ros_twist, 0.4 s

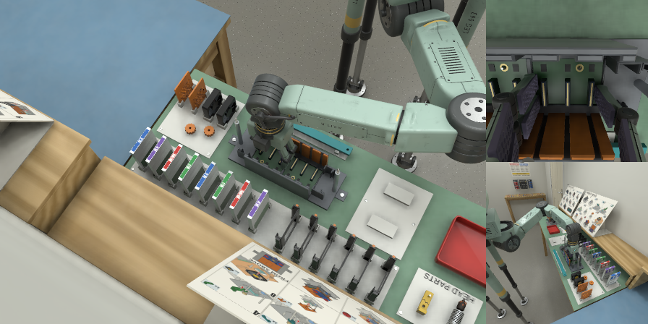R 580 -184 24, 0 1 -100, -15 -99 -1, 64. Base. Camera 1029 35 1146, -33 -22 -92, -38 92 -9

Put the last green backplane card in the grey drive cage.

twist: {linear: {x: 0.000, y: 0.000, z: 0.000}, angular: {x: 0.00, y: 0.00, z: 0.00}}
gripper: {position: 0.066}
cmd_vel: {linear: {x: 0.000, y: 0.000}, angular: {z: 0.000}}
